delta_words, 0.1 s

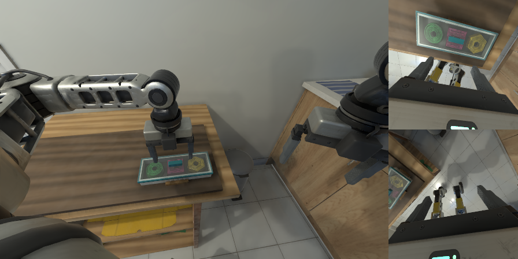R 253 253 174, 0 100 0, 92 0 -40, 110. L -62 334 266, 0 100 0, 99 0 14, 90. Base. Camera 1292, 0 66 75, 100 0 0

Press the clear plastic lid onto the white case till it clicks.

R right 0 L right 3 up 17 near 21 tipaway 0 B500500500
